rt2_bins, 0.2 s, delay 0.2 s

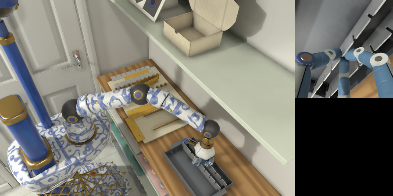R 441 -488 53, -5 -2 -100, 100 -9 -4, 5, tips 0 -12 145, 8 5 144, -8 5 144. Base. Camera -113 -831 1126, 41 56 -72, 80 -60 -1

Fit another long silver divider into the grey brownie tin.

0 128 128 128 128 128 128 228 128 124 128 133 130 129 123 130 128 128 128 128
